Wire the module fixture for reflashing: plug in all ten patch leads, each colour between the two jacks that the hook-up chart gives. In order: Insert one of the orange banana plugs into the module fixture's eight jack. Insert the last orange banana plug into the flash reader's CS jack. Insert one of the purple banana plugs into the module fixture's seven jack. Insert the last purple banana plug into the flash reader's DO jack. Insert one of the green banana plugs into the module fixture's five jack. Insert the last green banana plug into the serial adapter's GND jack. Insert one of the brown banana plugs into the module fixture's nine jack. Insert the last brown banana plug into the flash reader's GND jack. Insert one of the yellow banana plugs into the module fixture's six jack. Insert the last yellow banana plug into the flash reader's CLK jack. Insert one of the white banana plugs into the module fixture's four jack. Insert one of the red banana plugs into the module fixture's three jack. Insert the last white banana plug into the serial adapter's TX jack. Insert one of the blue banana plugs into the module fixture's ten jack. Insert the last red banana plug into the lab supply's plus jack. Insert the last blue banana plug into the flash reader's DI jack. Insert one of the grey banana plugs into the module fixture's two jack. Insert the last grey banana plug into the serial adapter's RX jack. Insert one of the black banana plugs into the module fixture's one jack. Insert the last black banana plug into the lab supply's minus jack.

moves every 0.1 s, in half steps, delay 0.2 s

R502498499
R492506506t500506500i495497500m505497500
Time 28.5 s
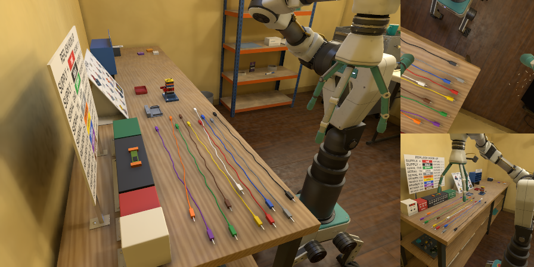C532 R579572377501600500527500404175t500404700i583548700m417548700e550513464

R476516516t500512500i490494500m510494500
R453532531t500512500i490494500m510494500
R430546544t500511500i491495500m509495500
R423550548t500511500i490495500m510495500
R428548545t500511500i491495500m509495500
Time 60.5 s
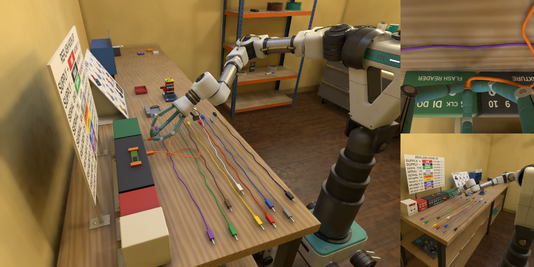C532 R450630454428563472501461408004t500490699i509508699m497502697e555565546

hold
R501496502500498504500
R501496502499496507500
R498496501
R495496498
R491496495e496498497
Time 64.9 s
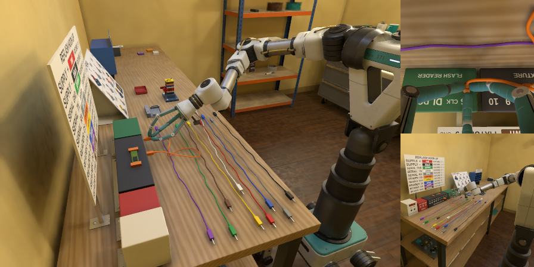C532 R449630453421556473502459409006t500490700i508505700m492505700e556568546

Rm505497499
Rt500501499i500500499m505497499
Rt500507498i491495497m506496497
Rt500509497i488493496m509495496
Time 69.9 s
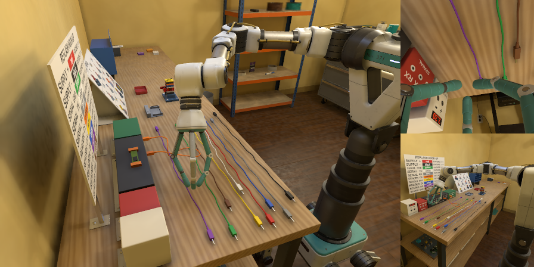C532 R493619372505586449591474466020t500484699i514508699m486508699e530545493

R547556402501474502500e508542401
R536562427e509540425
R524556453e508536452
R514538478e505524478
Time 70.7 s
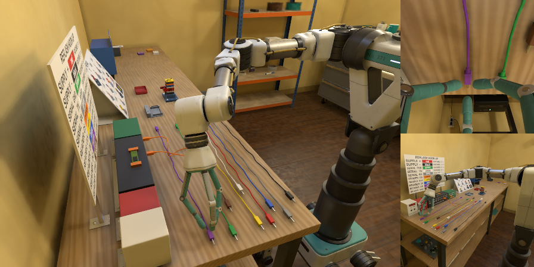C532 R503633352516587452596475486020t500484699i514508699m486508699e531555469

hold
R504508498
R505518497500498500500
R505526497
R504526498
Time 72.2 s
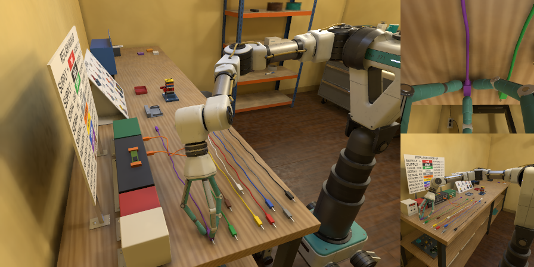C532 R503640352516586452596475487019t500485699i514508699m486508699e531559468

Rt500501500i499499500m501499500
Rt500505498i493496497m507496497
Rt500506498i491495497m509495497
R503488501t500506498i492495497m508495497
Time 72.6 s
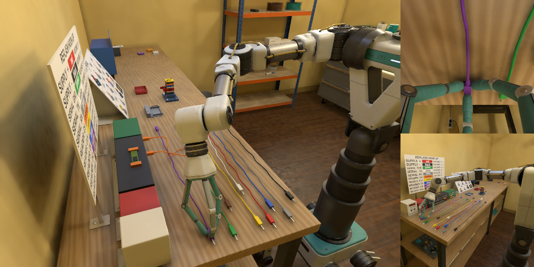C532 R503640352516586452596475487014t500488700i512507699m488507700e531559468

R501468506503502501500m506497498
R498442519503508501500t500506498i493494497e493464528
R495420536500520500500t500507497i491492496m502499500e489448556
R493418554500532500500i491491496
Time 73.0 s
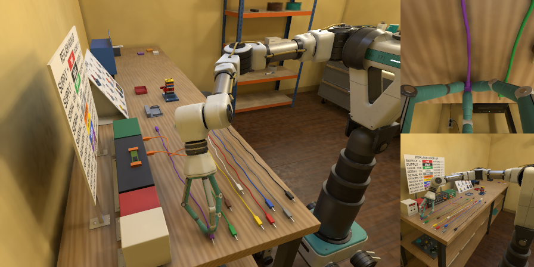C532 R503637353516587452596475486007t500489699i510507699m494504697e531558469

R490426567499542498500
R488440572499546498500t500507498i492490496
R486452573497548499500
R483462577497548499500e507468594
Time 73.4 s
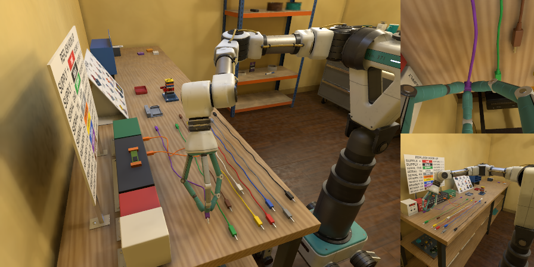C532 R501625361507587450592475470007t500489698i510507699m494504698e529549480

R482466579496550500500i492489496m501500500e511470592
R481472582496550500500
R481476580496548500500
R481482580496548500500
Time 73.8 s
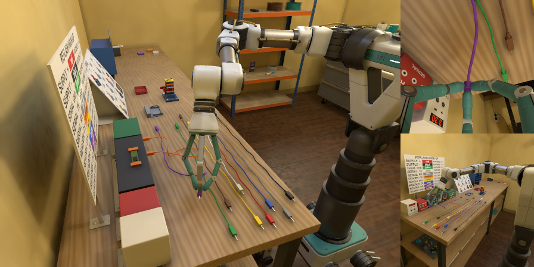C532 R496619374493586449580474446007t500489699i510506699m494504698e530543495

R478486579495548503500t500508497i492489495m500501500
R478490579495548503500
R475492578493548503500
R473496579493548503500e523516567
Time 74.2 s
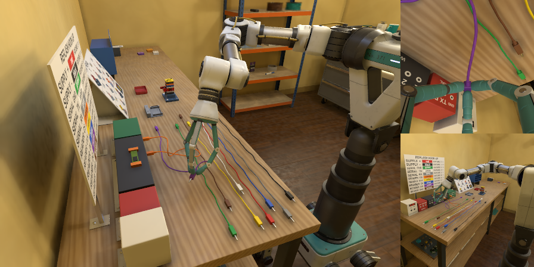C532 R491616387479584450563473427007t500489699i510506699m494504698e533542509

R473500577492548506500t501508497i491489495m499500500e524520564
R472502575493548508500e523524558
R470506572493548508500e521530548
R466510569491548509500e519532540
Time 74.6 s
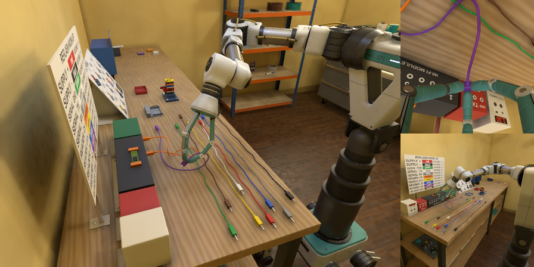C532 R486616400464582454543471414007t500489698i510506699m494504698e536544520

R461514567492548511500
R460520565493548512500
R458526560493548512500
R449536555493544512500
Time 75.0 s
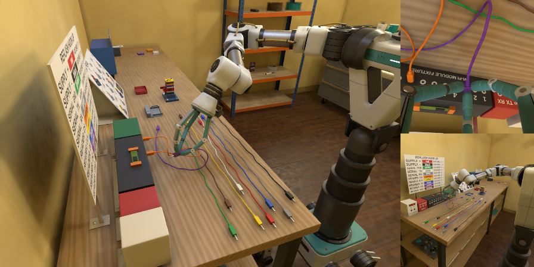C532 R479618412449578463520468407008t500489698i510506698m493504698e540549526

R435550549494538512500t501506498i493492497m498500501
R431556537495526509500t500505498i495493497m497501501
R436552519498516505500m498501501
R454538506t500505499i495494498m503498499e495518485
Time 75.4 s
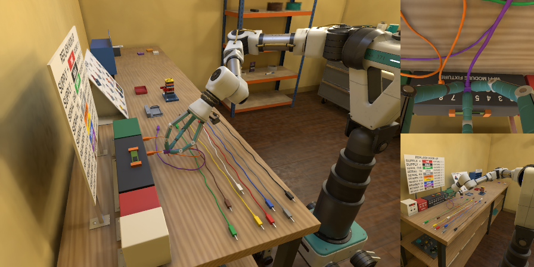C532 R469624422437573473500465406008t500489698i510506699m492504698e541556528

R477520498501502502500e495506489
R492508497
R500500500501500502500i494496498m502499499
hold
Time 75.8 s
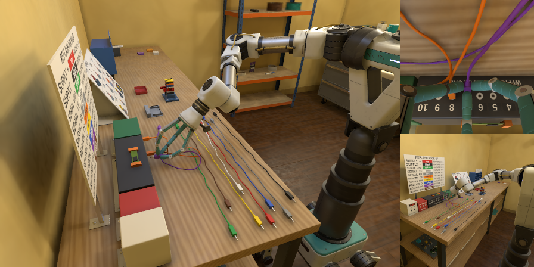C532 R461630424435572476496465406008t500489699i511506699m494503698e540559525

hold
Ri493495498m502499500
Rt500507498i491493497m505498499
R496494497501498497500t500508497i490492496m506497498
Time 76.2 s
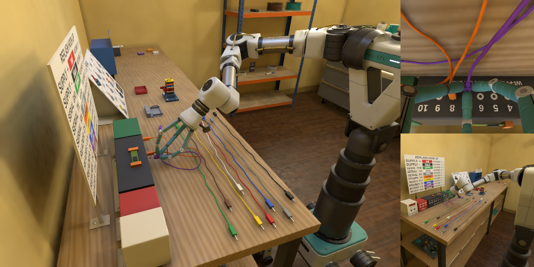C532 R461630424434572476496465406007t500489699i510508699m494503697e540560525

R492492497
R488492494503498496500
R489494496
R489496496
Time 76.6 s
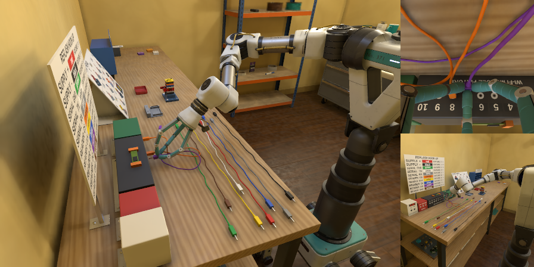C532 R460630424435572476496465406005t500490698i509508699m496502697e539559525

R491498495
hold
Rt500508498i489491496
Rt500510497i487490495m505497498
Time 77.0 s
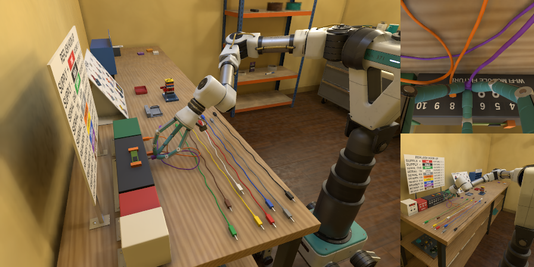C532 R459630424436573476496466406005t500490698i510508699m497502697e539558524

Rt500511497i486489494m507496497
Rt500512496i485489494
hold
hold
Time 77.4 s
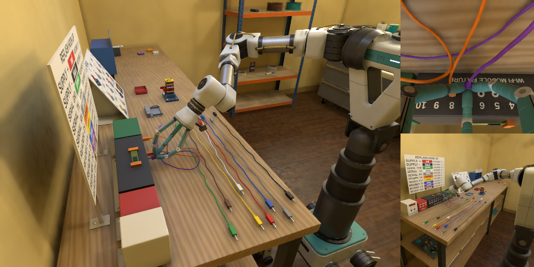C532 R458630423436573476496466406004t500490698i509508699m497502696e539558523

hold
R504498500i487487493
R510498502
R515498504
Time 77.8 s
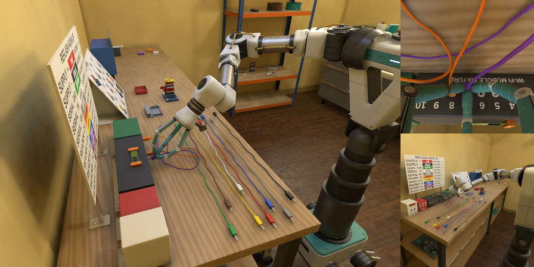C532 R458630423436573476496466406003t500491698i508508699m497502696e539558523

R518498505t500508498i492490496m502499500
hold
Rm502499499
Rt500508497i492489496m503498499
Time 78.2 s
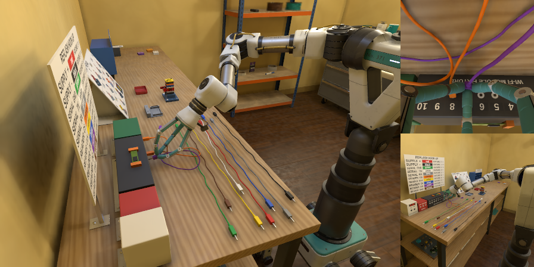C532 R460630424436573476496466406004t500490699i509508699m497502697e539558524

hold
hold
R505500502493496514500
R506502504488490526500
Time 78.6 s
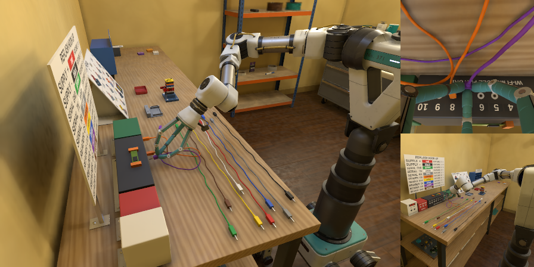C532 R460630424436573476496466406004t500490699i509508699m497502697e539559525

R510506506485488534500
R509504505485488534500t500509497i489491495m505497498
R508504503t500511497i487490495m507496497
Rt500512496i486489494m508495496
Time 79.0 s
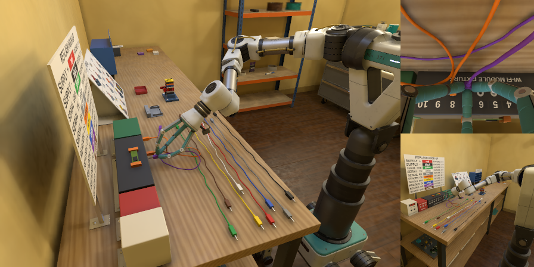C532 R460630425429563470505461408004t500490699i509508699m497502697e542563529

Rt500509497i490491495m504498498
R504498498499498503500m505497498
hold
hold
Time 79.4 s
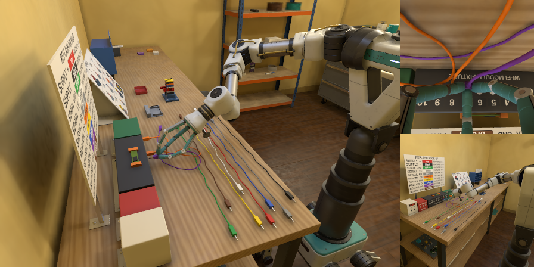C532 R461630425425557466510459409004t500490699i508509699m497502697e545567532

hold
R496496495499500503500
R490498494498500505500
R488498493
R489498492
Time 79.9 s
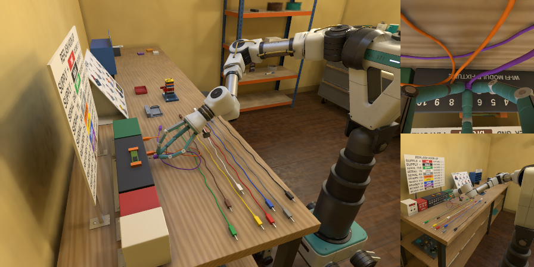C532 R460630425425556465511459410004t500490699i508509699m497502697e545568532

R494496496
Re500496500
hold
Rt500510497i489490495
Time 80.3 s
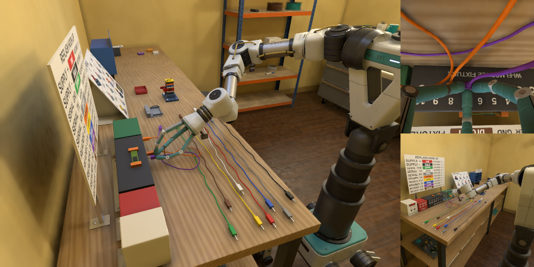C532 R458630423424554465512458410004t500490699i508509699m497502697e545569531

Rt500511496i487489494m507496497
Rm508496497
Rt500517494i480485491m514492494
R499498498t500519493i477483489m517490492
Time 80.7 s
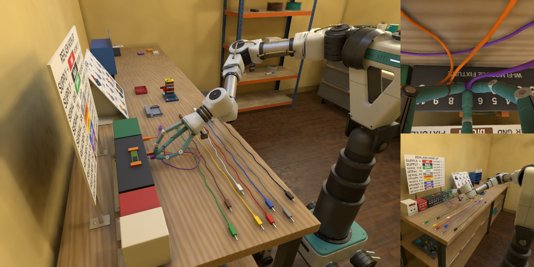C532 R458630424424554465512458410003t500491699i508509699m497502697e545568531

R496498495i477483488
R493498494m517490491
R488498494
R486498493
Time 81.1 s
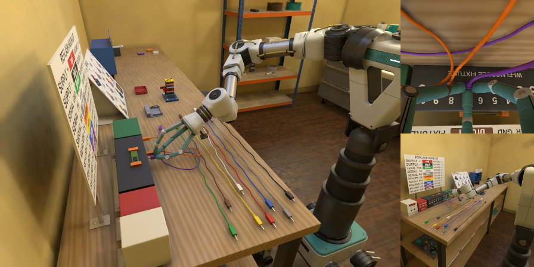C532 R458630424424554465512458410002t500491699i508509699m498501697e545568531

R486500493
hold
R493498494
hold
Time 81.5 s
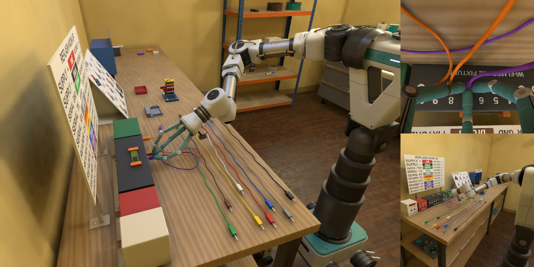C532 R457630423424554465512458410002t500491699i508508699m499501696e544568530

hold
hold
R503500496500502500500m515491493
R507498497500506500500t500513495i483487492m509495496
R516498497501512497500t500502498i495493497m497501501
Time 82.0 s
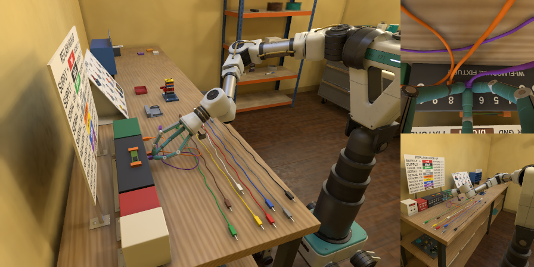C532 R456630423424554465512458410001t500491699i508508699m499501695e544568530

R522498496501514497500t500495500i504498500m490506503
R523498498501512497500t500495501i505498500m488507504
R522496500502510499500t500496501i506499501
Rm497502501
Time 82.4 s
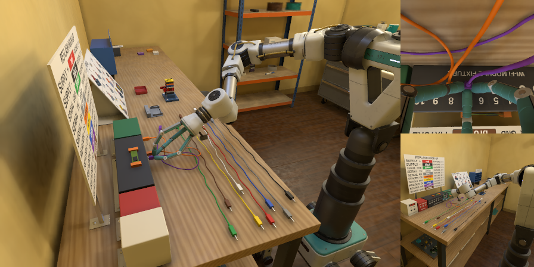C532 R457630423423555469507458410006t500488699i508508699m495503697e543569528

R509498500500504500500t500499500i500501500
R504498500t500501500i499500500m501499500
hold
hold
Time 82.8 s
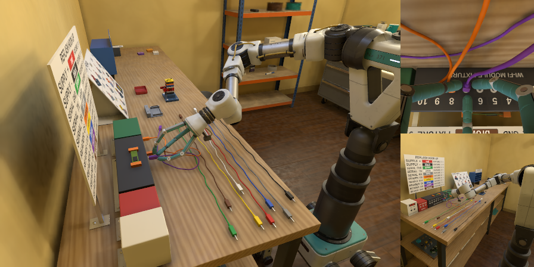C532 R460630423422556472503458409018t500484700i514507700m487508700e543569528

hold
Rt500505500i495497500m505497500
hold
Rt500505500i495497500m505497500
Rt500505500i495497500m505497500
Rt500501500i499499500m505497500
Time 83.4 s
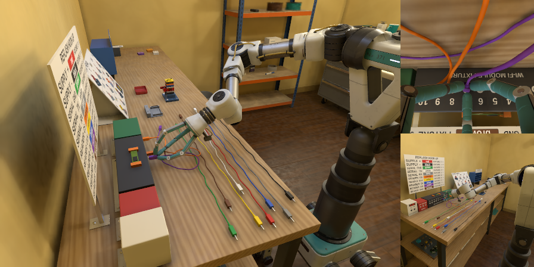C532 R460630423422556472502458409007t500489700i509505700m492505700e543569528

Rt500504498i494497497m504498498
Rt500509496i488493494m509495495
Rt500507497i492494496m507496496
R501496497i493496497
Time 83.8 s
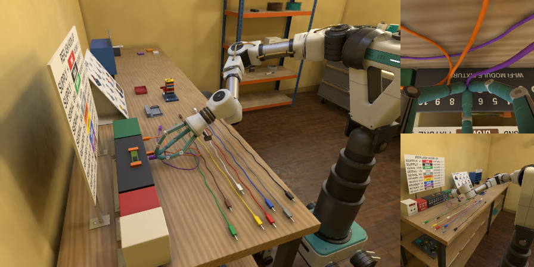C532 R460630423422556472502458409001t500492700i506504700m496502700e543569528

R496496497t500504499i494496498m504497498
R493494494t500498501i502501501m500500501
R490492494t500501500i498499499m503498499e495492494
R486492493t500506498i492496497m508495497
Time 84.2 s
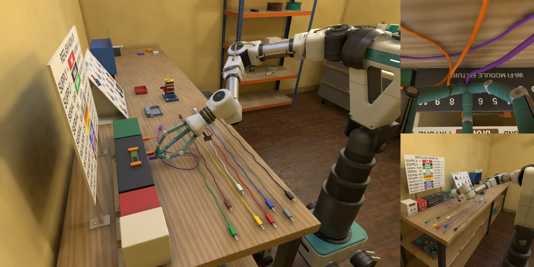C532 R460630423422556472502458409000t500493699i505503699m497502699e543569528

R485490492
R482490491
R480492490
R478494491
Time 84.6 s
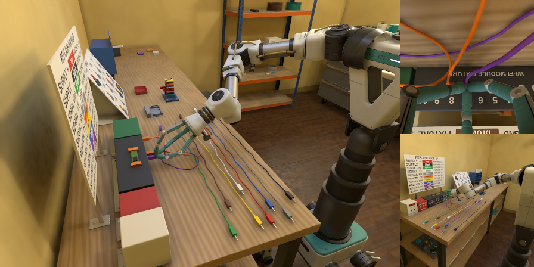C532 R459629423422556473502458409000t500492699i506503699m497501699e542568527

R480494490m507497497
R482492491
hold
hold
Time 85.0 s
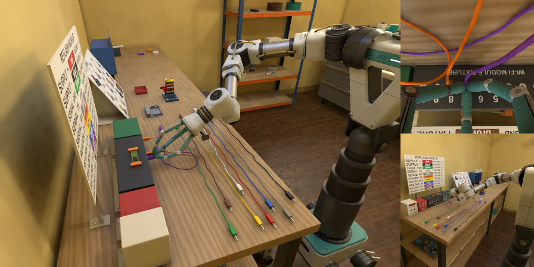C532 R458629422422556473502459409000t500491699i507502699m497501699e542568526

hold
R493494494t500506498i492498497m505498497
R501494497t500501499i498502499m498502499
R504496500t500496501i505506501m491506501
R507492501t500494501i507507501m490507501
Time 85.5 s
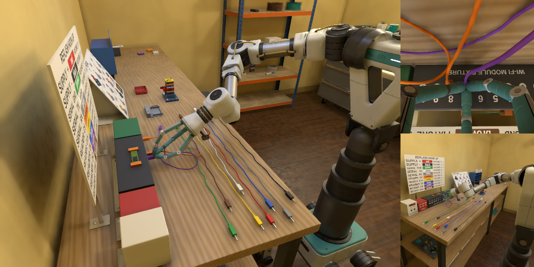C532 R458629422422557473502459409000t500490699i507501699m497500698e542568525

R513476509500502500500t500494501
R515458517500506500500t500495500
R514444529500520496500t500499500
R511444537501532493500i501500500m499501500e490470494
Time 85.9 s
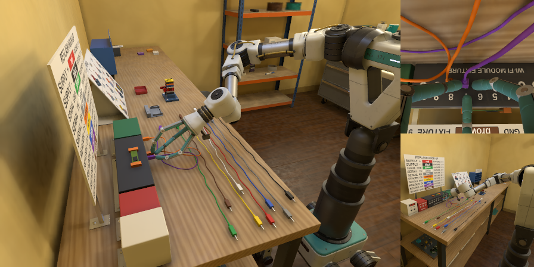C532 R459627423422556473502458409018t500484699i513508699m487507699e542568526

R504450540502542490500
R502460541504546489500
R500468542503548488500
R499476545503550488500
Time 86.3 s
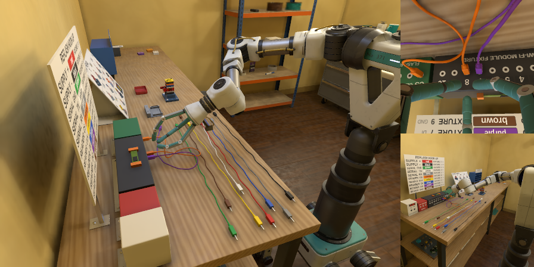C532 R459619430420559486485459410020t500483699i514508699m486508699e541564527

R496478546501550488500
R495482545499550489500
R493484545499550489500e484488466
R492488548499550489500
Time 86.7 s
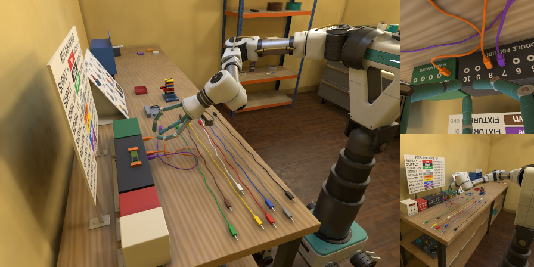C532 R459616439424564508459461418020t500483699i514508699m486508699e538562521

R490488549497550488500
R490490549497550488500
R490494549495550489500
R489496547496548491500
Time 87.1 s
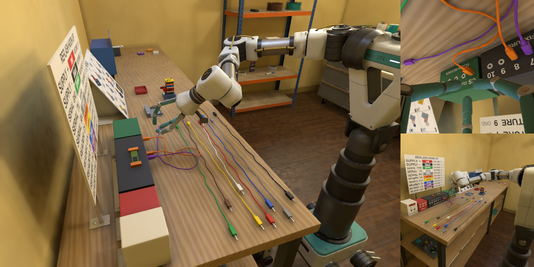C532 R458615448433569527436464433020t500483699i514508699m486508699e536560515

R488498550494548492500
R487498551494548492500
R487500551494550492500e494500474
R487502551492550493500e494498474
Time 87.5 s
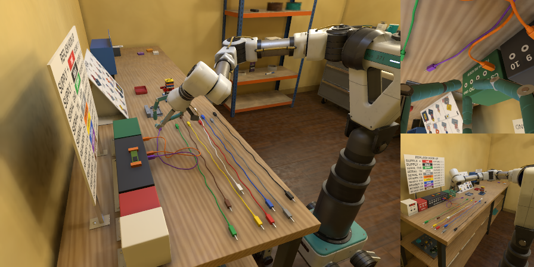C532 R457615457446574541418466454020t500483699i514508699m486508699e534560511

R487506548492548493500e494498474
R487506551490548494500
R487510551490548494500
R487512551490548494500
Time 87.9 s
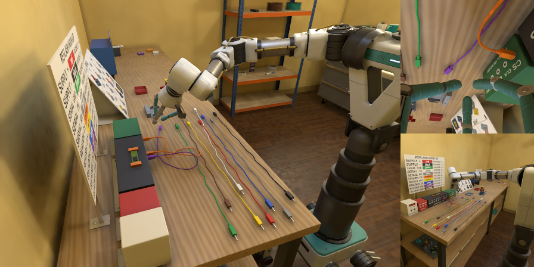C532 R455616466462578550407468479020t500483699i514508699m486508699e533560507

R487514551489548496500
R487516551489548496500
R487518551490548498500
R487524551490548498500
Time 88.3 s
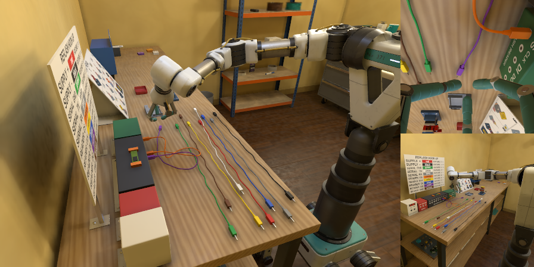C532 R454619474479582553404471507020t500483699i514508699m486508699e532561503

R487538551490546498500
R487552553491540500500
R490560545494528501500
R497556530e500518491
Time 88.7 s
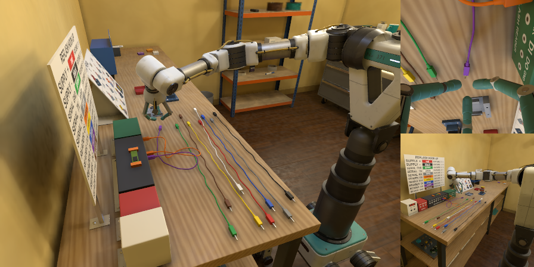C532 R452624482495585552409474534020t500483699i514508699m486508699e532562498

R501538515
R503520505
hold
hold
